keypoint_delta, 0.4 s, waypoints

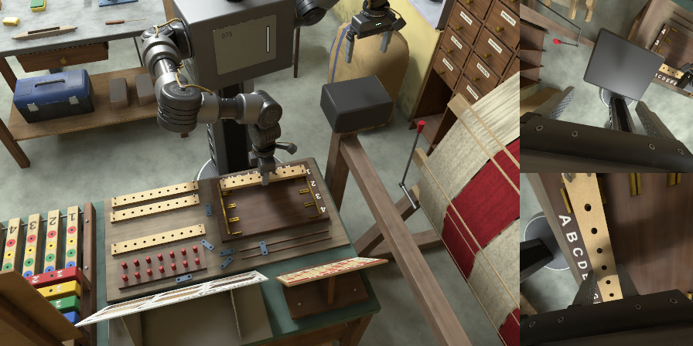R -9 1059 842, -3 100 0, 23 0 -97, 36. L 295 734 1038, 0 100 0, -92 0 -40, 110. Base. Camera 1129, -1 78 63, 100 2 0

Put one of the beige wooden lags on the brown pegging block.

R494510508502500491498500509 L500501500500499501500500501
